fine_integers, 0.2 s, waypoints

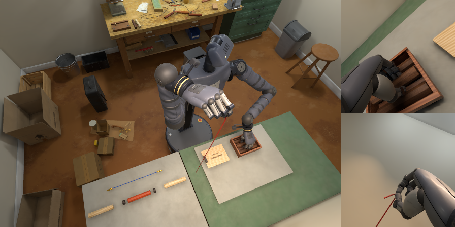R 498 -320 1704, 77 28 -57, 54 20 82, 0, tips 17 41 107, 19 51 108, 6 45 63, -10 43 56, -22 42 51. L 473 112 891, 0 0 -100, -99 16 0, 22, tips 15 -28 124, 21 -65 125, 4 -65 125, -13 -65 121, -27 -62 109. Base. Camera 647 -580 2170, -44 23 -87, 47 88 0
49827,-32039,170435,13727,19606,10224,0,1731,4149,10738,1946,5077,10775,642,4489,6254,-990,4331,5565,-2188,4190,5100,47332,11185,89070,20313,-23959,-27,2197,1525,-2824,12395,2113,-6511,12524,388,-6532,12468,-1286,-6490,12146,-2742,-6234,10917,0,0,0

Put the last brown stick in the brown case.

49786,-32039,170449,13724,19602,10227,20,2132,6266,9121,2331,3311,9346,639,4473,6322,-1001,4356,5545,-2152,4190,5102,47364,11154,89012,20317,-23972,-6,2288,1524,-2663,12400,2109,-6667,12529,389,-6682,12474,-1285,-6636,12149,-2742,-6434,10917,-2,0,-4
